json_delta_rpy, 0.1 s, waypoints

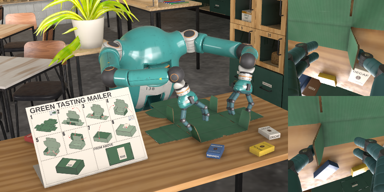R 650 -65 855, 20 32 -93, -7 95 31, 67, tips 0 -43 146, 12 41 147, -12 41 147. L 651 156 855, 19 -31 -93, 5 95 -30, 67, tips 0 43 146, 12 -41 146, -12 -41 147. Base. Camera 2121 -964 1608, -86 38 -34, 42 90 -5

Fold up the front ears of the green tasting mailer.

{"right": {"position": {"x": 0.1, "y": 12.6, "z": 2.7}, "rotation": {"roll": 5.4, "pitch": 0.0, "yaw": 1.0}, "grip": 0.52, "thumb": {"thumb_x": 0.0, "thumb_y": 1.8, "thumb_z": -0.8}, "index": {"index_x": 0.0, "index_y": 0.3, "index_z": 0.0}, "middle": {"middle_x": 0.0, "middle_y": 0.0, "middle_z": -0.1}}, "left": {"position": {"x": -0.3, "y": -12.7, "z": 3.2}, "rotation": {"roll": -5.6, "pitch": -0.2, "yaw": -1.3}, "grip": 0.52, "thumb": {"thumb_x": 0.0, "thumb_y": -1.2, "thumb_z": -0.4}, "index": {"index_x": 0.0, "index_y": -0.9, "index_z": -0.1}, "middle": {"middle_x": 0.0, "middle_y": -0.9, "middle_z": -0.1}}, "base": {"forward": -0.2, "left": -0.3, "turn_left": 0.0}}
